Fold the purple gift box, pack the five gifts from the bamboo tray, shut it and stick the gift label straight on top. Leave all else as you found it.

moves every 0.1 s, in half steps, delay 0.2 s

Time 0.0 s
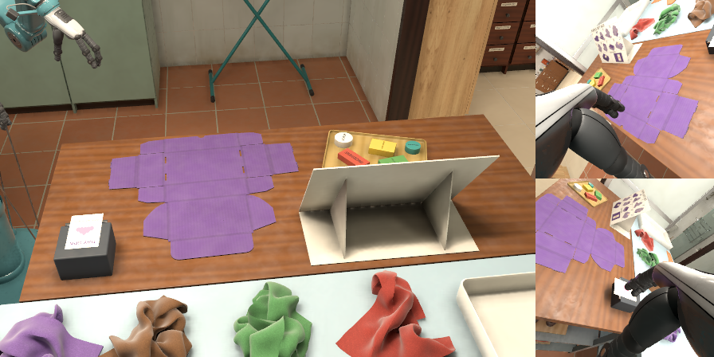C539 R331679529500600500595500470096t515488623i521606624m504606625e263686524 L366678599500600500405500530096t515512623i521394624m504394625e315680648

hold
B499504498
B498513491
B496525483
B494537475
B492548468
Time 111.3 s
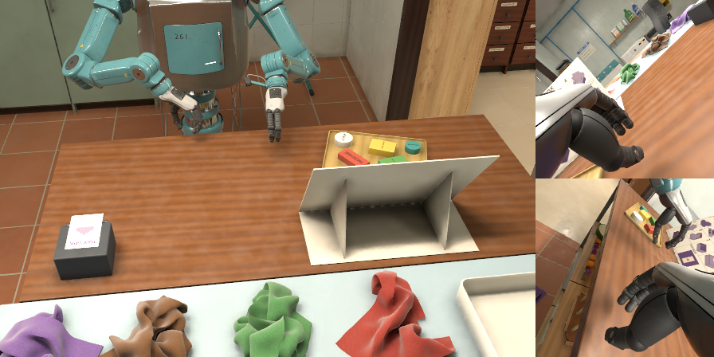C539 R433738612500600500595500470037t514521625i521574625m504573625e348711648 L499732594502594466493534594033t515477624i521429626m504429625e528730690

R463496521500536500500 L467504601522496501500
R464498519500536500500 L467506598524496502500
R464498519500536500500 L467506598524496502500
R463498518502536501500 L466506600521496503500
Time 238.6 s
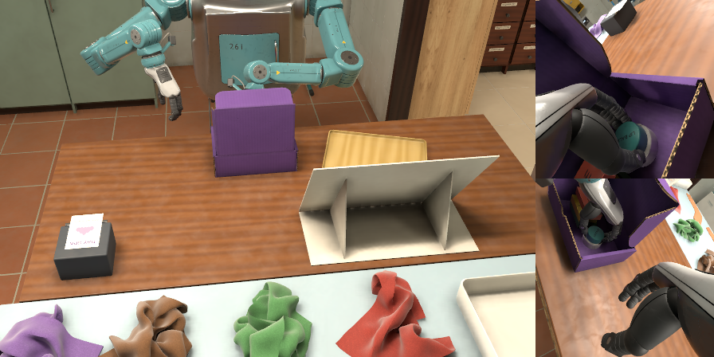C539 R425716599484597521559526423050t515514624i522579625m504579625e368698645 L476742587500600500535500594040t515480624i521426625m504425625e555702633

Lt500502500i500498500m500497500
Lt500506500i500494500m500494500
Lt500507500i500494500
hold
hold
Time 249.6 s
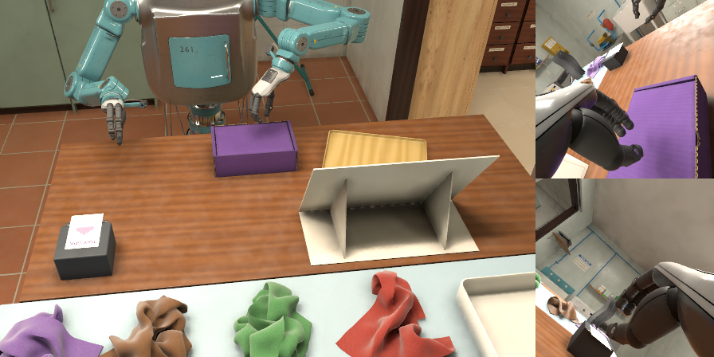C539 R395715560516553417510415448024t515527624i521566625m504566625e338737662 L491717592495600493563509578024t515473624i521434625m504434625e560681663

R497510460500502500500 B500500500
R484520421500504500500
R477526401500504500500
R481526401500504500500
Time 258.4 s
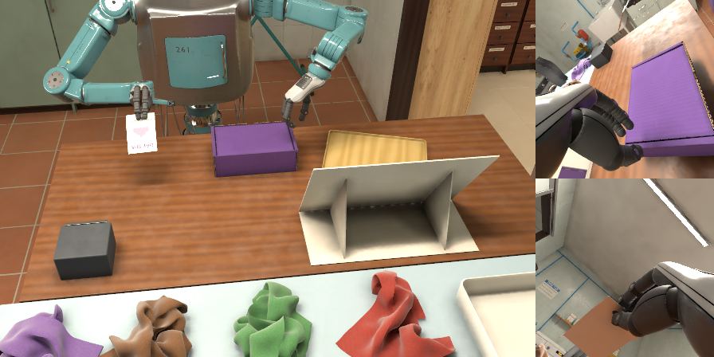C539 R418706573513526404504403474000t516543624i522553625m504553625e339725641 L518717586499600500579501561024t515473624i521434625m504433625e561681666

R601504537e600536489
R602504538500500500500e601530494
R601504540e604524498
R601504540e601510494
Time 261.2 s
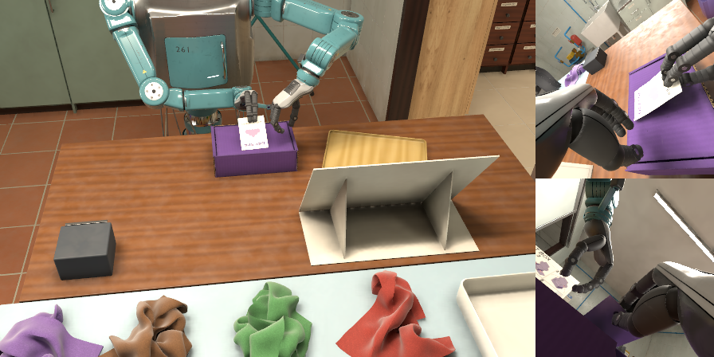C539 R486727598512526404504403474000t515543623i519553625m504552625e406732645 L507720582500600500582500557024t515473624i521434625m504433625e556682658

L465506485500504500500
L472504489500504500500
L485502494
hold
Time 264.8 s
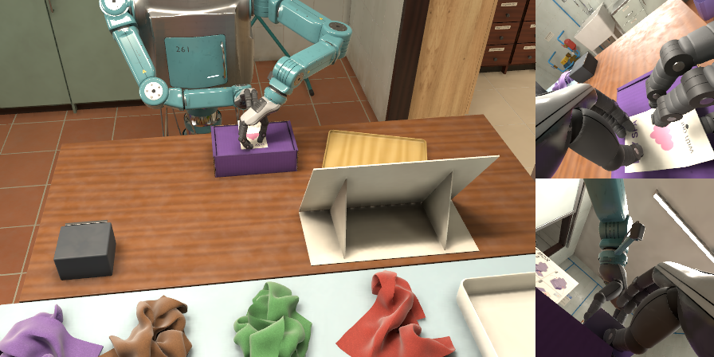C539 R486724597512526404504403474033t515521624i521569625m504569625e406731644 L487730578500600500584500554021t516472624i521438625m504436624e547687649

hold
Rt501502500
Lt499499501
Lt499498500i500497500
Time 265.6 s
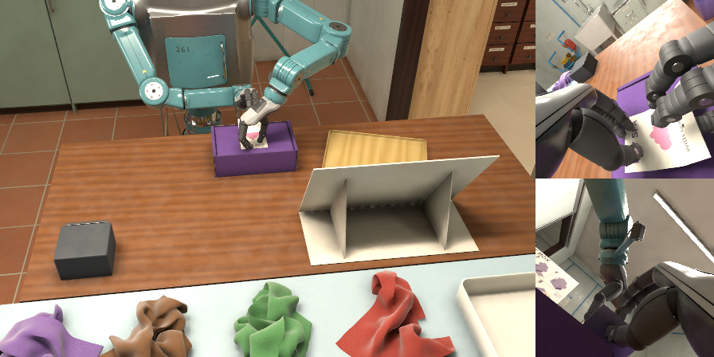C539 R486724598512526404504403474030t515524624i521569625m504569625e406732645 L487730578500600500584500554022t516472624i521436624m504436624e547687649

R498500520 Lt500494499i500502500m500500501
R498498524e498512517 Lt500495499i500501500
R496496528e497516521 Lm500499500
R496496528
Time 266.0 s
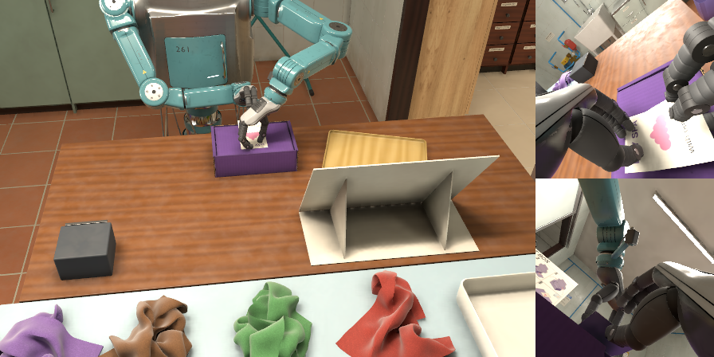C539 R486724603513526404504403474029t516525624i521569625m504569625e406733647 L487730578500600499584501554021t516473624i521437625m504436624e547687649

R497500521
R500500509
hold
Lt500494499
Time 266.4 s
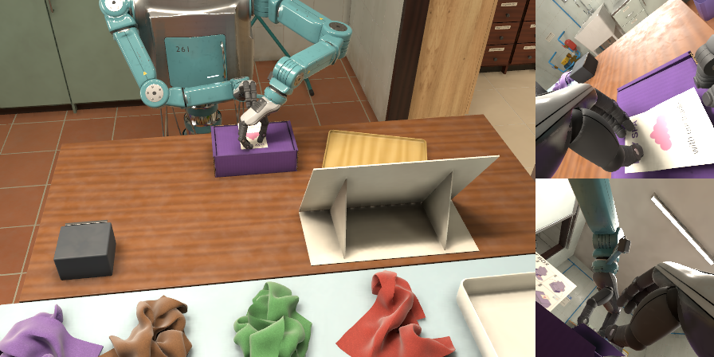C539 R485723608513526404504403474029t516525624i521569625m504569625e405735649 L487730578500600499584501554022t516473624i521436625m504436624e547687649

hold
R493502496
R459494491
R423488487 L502526501
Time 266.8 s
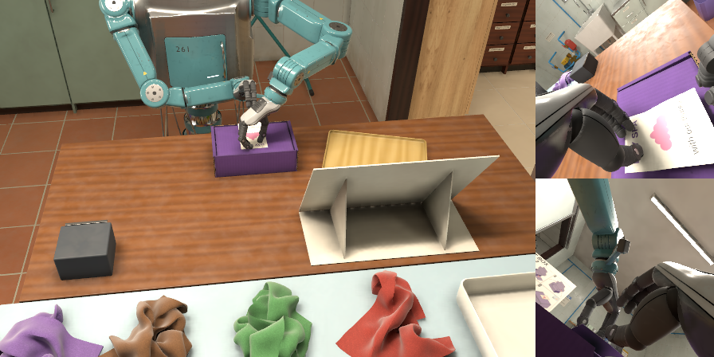C539 R484723608513526404504403475029t516525624i521569625m504569625e405735649 L487730578499600499584501554022t516472624i521436625m504436624e547687649

R403484485 L502506501t500497500i500499500m500499501
R399484484e406504471 L501486507t499501501i500496501m500496501
R400482482e405496473 L498484538t499506501i500494501m500495501
R402480478504502500500e405492478 L492490564
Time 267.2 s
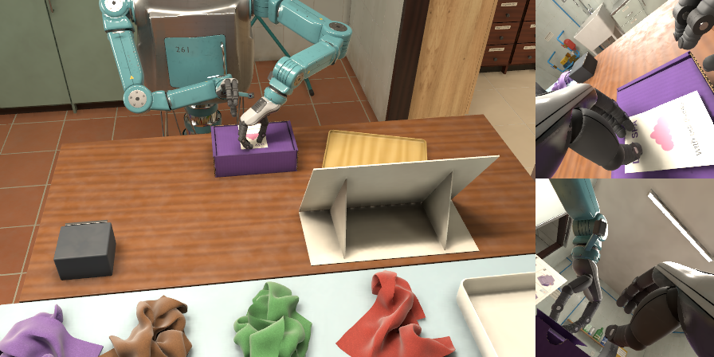C539 R466720605513527404504404474029t516525624i521569625m504569625e387738644 L487730578500600501584500554021t516470624i521435625m504434625e547686649

R406480467511502501500e409486479 L493506553m500498500
R412482452515500501500e410478480 L497514521
R415482442517500502500e414472482 L500518500
R415482442517502502500e415468485 L501518498
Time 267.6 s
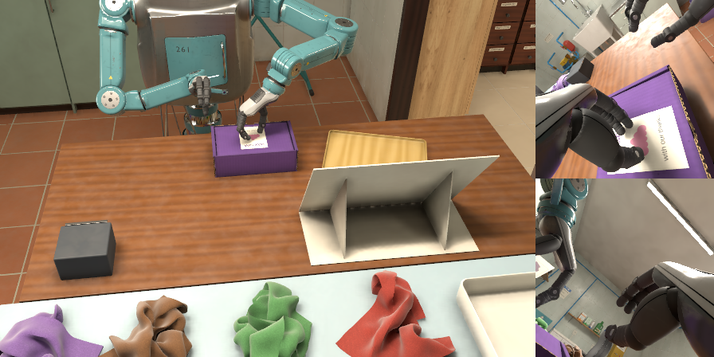C539 R447716599513533407505406467029t516525624i521569625m504569625e367735639 L486729588500600500584500554030t515476624i521430626m504430625e552686654

R415482442519502503500e415462488 L500516500
R423484444517500502500e421458491 L502518501t500502500i500497500m500497500
R451490464511500501500 L502502501t501504500i500495500m500495500
L501484507t501505500i500494500m500494501
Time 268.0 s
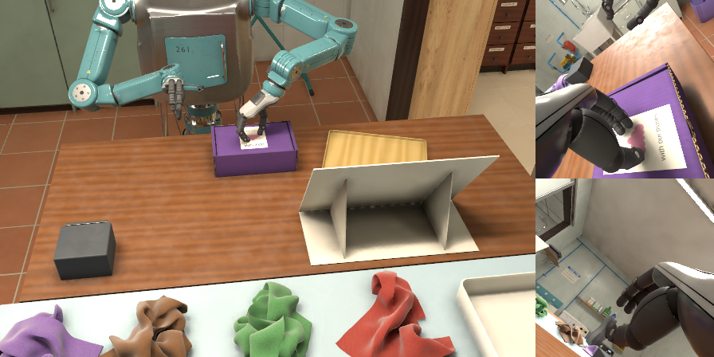C539 R429712587512545412507411455029t516525624i521569625m504569625e350727636 L486730587499600499584501554031t515477624i521431625m504431625e552687654

R499500497 L496482537t500504500i500494500m500495501
L491492566t500501500i500499500m500499500
L492508555t500499500i500501500m500501500
L497514521e508498511
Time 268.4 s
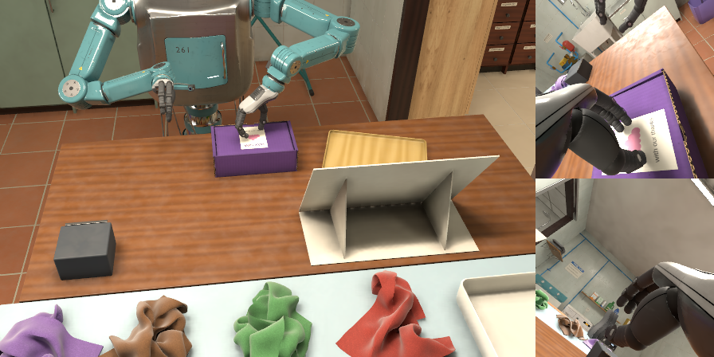C539 R427712585512547412507412454029t516525624i521569625m504569625e347726636 L485728595500600500584500554041t515481624i521425625m504425625e555686658

L499518502
L500516500
L500516500
R500500500 L502520501
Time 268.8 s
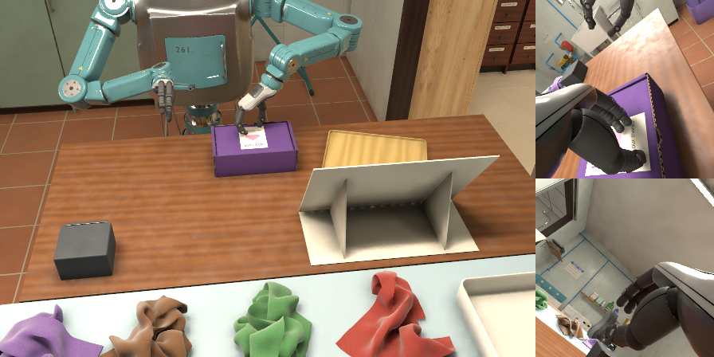C539 R427712585512547412507411454029t516525624i521569625m504569625e347726636 L485731597500600500584501554038t515480624i521426625m504427625e557686660

L502522501
hold
hold
L502502501t499507500i500493500m500492501
L506480501t499513500i500486500m500485501
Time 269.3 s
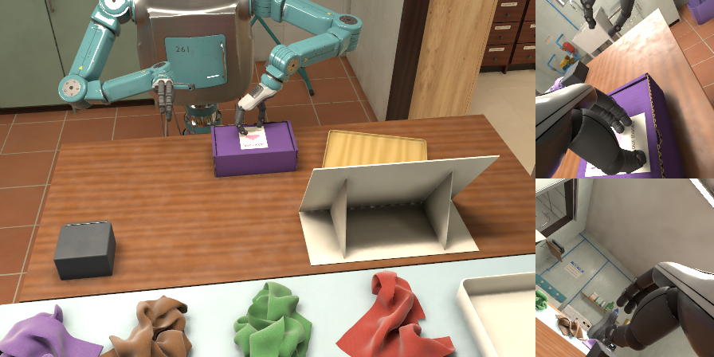C539 R427712586512546412507411454029t516525624i521569625m504569625e347725636 L484731597499600499584501554038t515480624i521427625m504427625e556686660

L524454502499494502500t500512500i501486500m501484501
L551434503495488504500t500506500i500494500m500493500
L579444505494482506500t500501500i500501500m500501499
L597462503494476506500t500499500
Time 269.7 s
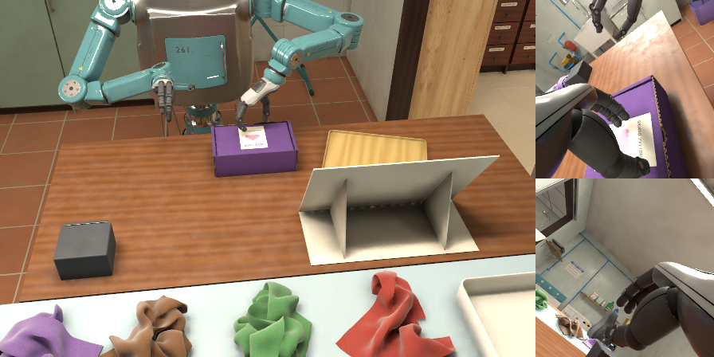C539 R427712585512547412507411454029t516525624i521569625m504569625e347726636 L490723598498600499582502557064t515492624i521413625m504412626e559683663

L605472505493474508500m500502500
L605472505493474508500
L606472506493474508500
L605472503493474508500
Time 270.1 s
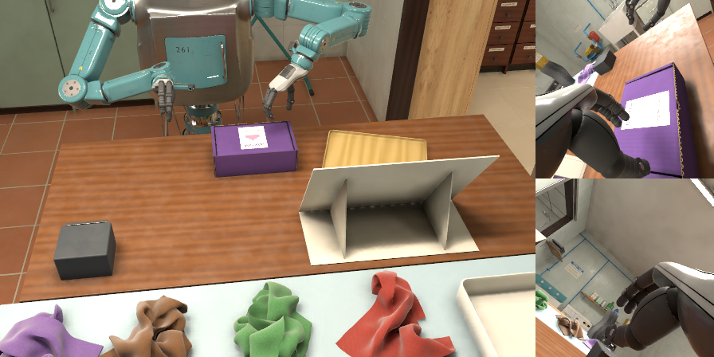C539 R427712585512547412507412454029t516525624i521569625m504569625e347725636 L508716598494600494572509569061t515491624i521416625m504415625e565681675

L605472503492474507500
L597476506493476505500
L563484505496484503500
hold
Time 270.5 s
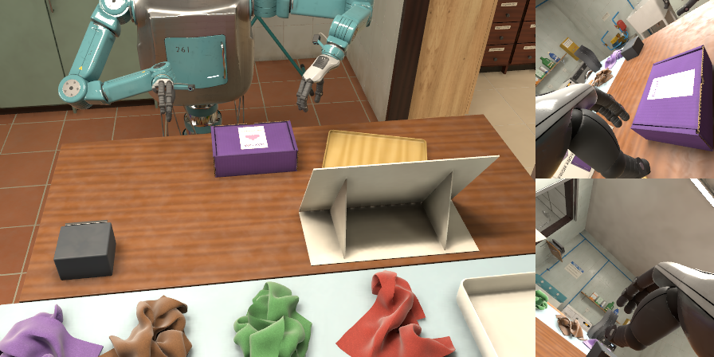C539 R427712585512547412507411454029t516525624i521569625m504569625e347725636 L532710599490599486555517582061t515491624i521416625m504415625e570678692

hold
L498500499500500500500
L500500500
hold
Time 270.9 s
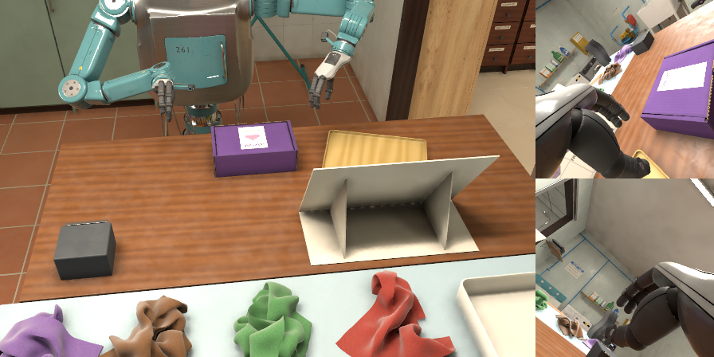C539 R427712585512547412507412454029t516525624i521569625m504569625e347726636 L535709599490598485553518583061t515491624i521416625m504415625e570678694

hold
hold
hold
hold
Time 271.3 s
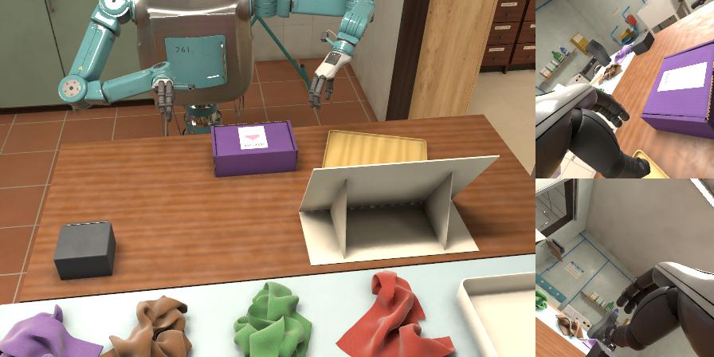C539 R427712585512547412507412454029t516525624i521569625m504569625e347726636 L535709599490598485553518583061t515491624i521416625m504415625e570678694

hold
hold
hold
hold
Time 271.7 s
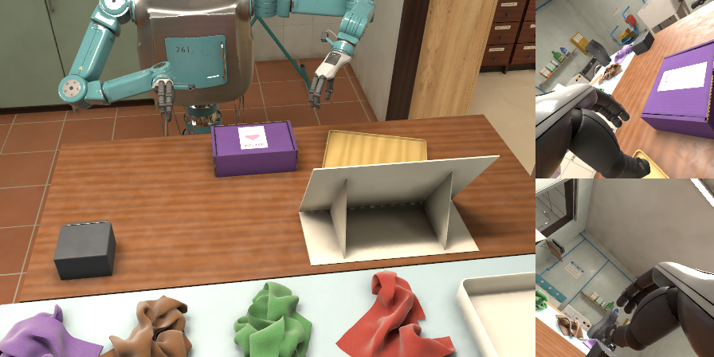C539 R427712585512547412507412454029t516525624i521569625m504569625e347726636 L535709599490598485553518583061t515491624i521416625m504415625e570678694

done
